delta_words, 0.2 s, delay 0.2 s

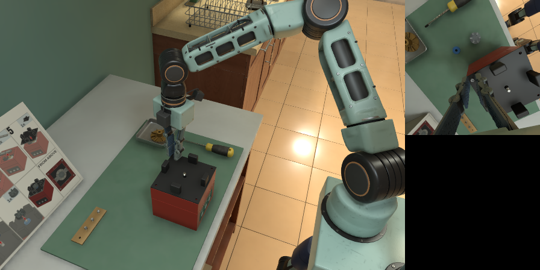R -50 690 694, 0 100 0, 80 0 -59, 16. Base. Camera 855, 3 67 74, 100 -5 0

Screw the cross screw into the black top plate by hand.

R down 1 near 1 ccw 55
